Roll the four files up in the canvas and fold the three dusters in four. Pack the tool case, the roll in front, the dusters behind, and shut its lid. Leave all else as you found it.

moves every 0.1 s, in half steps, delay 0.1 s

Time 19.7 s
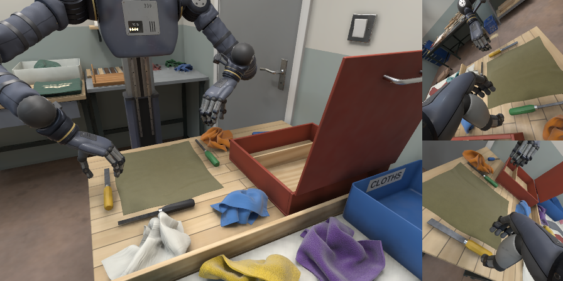C527 R425603399500600500593500537051t515514624i521580625m504580625r488581622l473583609e343532431 L501588451500600500580500559052t515486624i521420625m504420625r488419622l473417609e536560537

R500522500 L490590519500528500500
R502520501 L492586519500526500500
R500516500 L494570515500522500500
R500510500 L494548511500516500500
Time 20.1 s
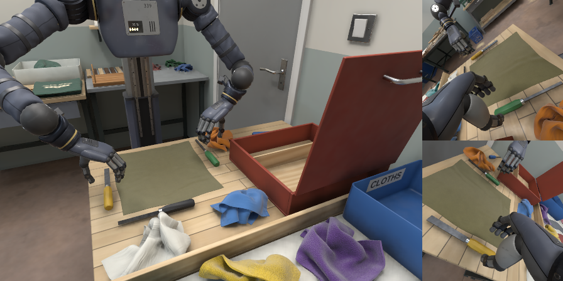C527 R426607399500600500593500537051t515514624i521580625m504580625r488581622l473583609e344534431 L500605455500600500590500544052t515486624i521420625m504420625r488419622l473417609e533563540

L495524504
R500502500
hold
hold
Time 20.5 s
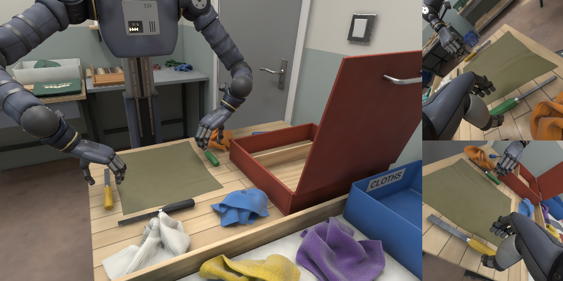C527 R426607399500600500593500537051t515514624i521580625m504580625r488581622l473583609e345534431 L499607455500600500590500543052t515486624i521420625m504420625r488419622l473417609e532563540

R500508500t500505500i500495500m500495500r500495500l500494500 L502508501t500495500i500505500m500505500r500505500l500506500
R500518500 L502518501
R500530500t500505500m500495500r500495500 L500530500i500505500m500505500r500505500
R500536500t500505500m500499500 L499538497t501496500m500501500
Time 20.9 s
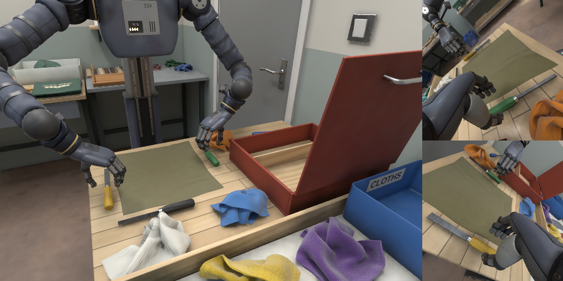C527 R426611399500600500593500537043t515518624i521576625m504575625r488576622l473577609e346536432 L499611455500600500590500543043t515482624i521424625m504424625r488424622l473423609e531564540

R500540500t501514498i500493499m500497499 L499542497t501486498i500507499m500503499
R500540500t500503500i500498500m500498500 L500538500t500498500i500502500m500501500
R500534500t500497500i500500501m500499500 L500532500t500502500i500499500
R500522500i500503501 L500522500i500497500
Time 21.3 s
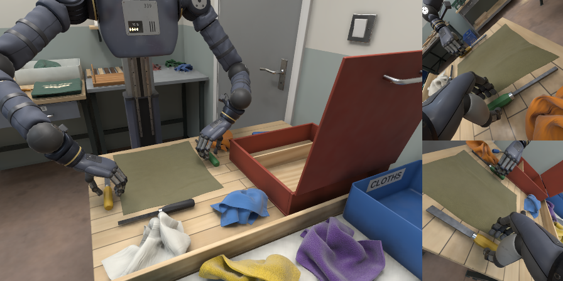C527 R426619399500600500593500537034t515524624i521573625m504573625r488575622l473577609e349540433 L499619455500600501590500543035t515477624i521427625m504426625r488425622l473423609e529566540

R500510500m500501500 L500512500
hold
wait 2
Rt500508500i500491500m500492500r500491500l500491500 Lt500492500i500507500m500508500r500509500l500509500
Rt500511500i500487500m500488500r500488500l500488500 Lt500489500i500511500m500512500r500512500l500512500
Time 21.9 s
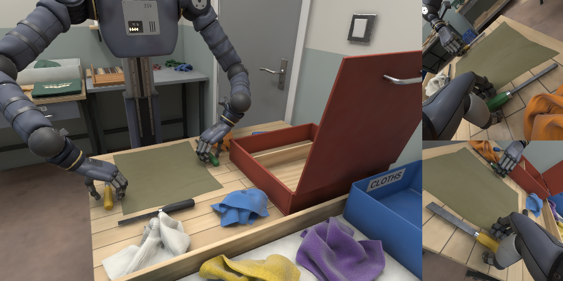C527 R426620399500600500593500537040t515519624i521574626m504574625r488575622l473577609e349541433 L499620455500600500590500543039t515480624i521426625m504426625r488425622l473423609e528566540

Rt500511500i500487499m500488500r500488500l500488500 Lt500489500i500511500m500512500r500512500l500512500
Rt500508500i500493499m500495500r500494500l500495500 Lt500492500i500504500m500505500r500506500l500505500
Rt500499500i500498500m500500499r500494500l500494500 Lt500503500i500504500m500500499r500504500l500503500
Rt501512496i500492498m500498499 Lt500494498i500503499m500503499r500505500l500504500
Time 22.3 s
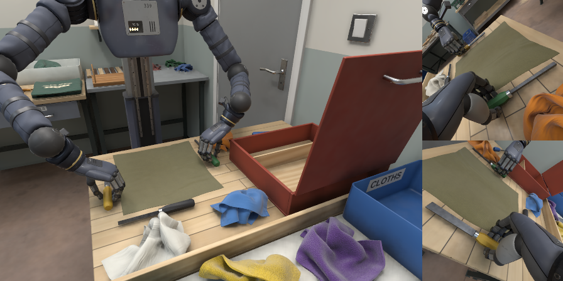C527 R426620399500600500593500537020t515528625i521563626m504563626r488563622l473565609e349541433 L499620455500600500590500543020t515471625i521435625m504436626r487437622l473435609e529566540

Rt502526490i499485495m500494497r500496498l500496500 Lt502481493i500510497m500507497r500503499
Rt504535484i499481492m500491496r500494498 Lt503467486i499515494m500510496r500504498
Rt503533486m500492497 Lt503466485i499517493r501505498
Rt503533486i499478492m501491497r501495498l500498500 Li499518493m501510496r501504499l500501500
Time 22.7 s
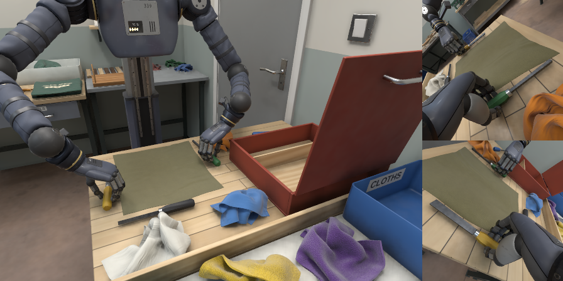C527 R426620399500600500593500537017t517531623i521563626m504562624r487560622l472560609e349541433 L499620455500600500590500543017t516469623i521436625m504438625r487439621l472439609e529566540

Rt502532486i499477491r501495498 Lt502468486i500519493
Rt501532486i499478491
Rt501530488i499479492m500492497r501496499 Lr500504498
R502492501t500526490i500482493m500493498r500497499 L500488500
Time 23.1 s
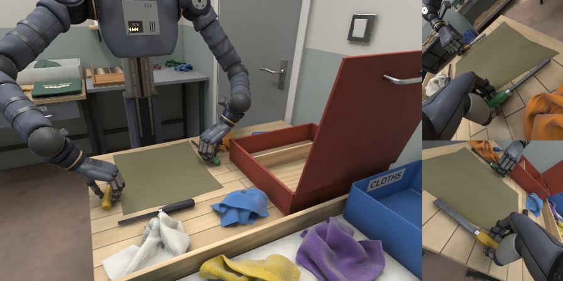C527 R426620399500600500593500537017t517530624i520563626m504561625r487560622l472558609e349541433 L499620455500600500590500543017t517469623i522437625m505438625r488439622l472440609e528566540

R501476503500502500500t500525491i500483494m500494498 L500470500500498500500
R503460506498508499500t499523492e477476497 L499454502500494500500t501469487i498518493
R506454514498514499500t499522493i499485495m500495498e466470500 L496446507500488500500
R508460524500520500500t499520493 L495454509500480500500
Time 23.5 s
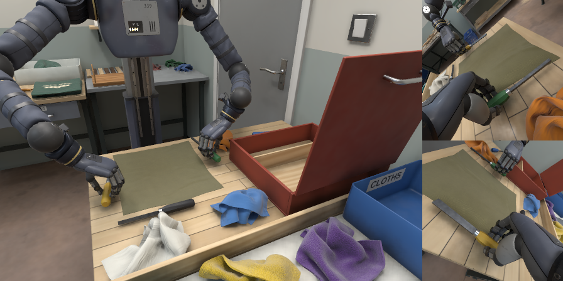C527 R426615400500600499594500534017t516529624i521562626m504561625r487560622l472558609e345536432 L499613455500600500589500546017t517469623i521436625m505438625r487439621l472440609e531565542

R507478531502526501500t499520493i500486495 L498472508500474500500
R509490530500532500500m500496498r501498499 L496486507500470500500
R510496532500532500500t499521493m500495498 L496490507500468500500t500470487r501503499
R511496535500532500500t499524492i499485495r501497499 L497490505500468500500
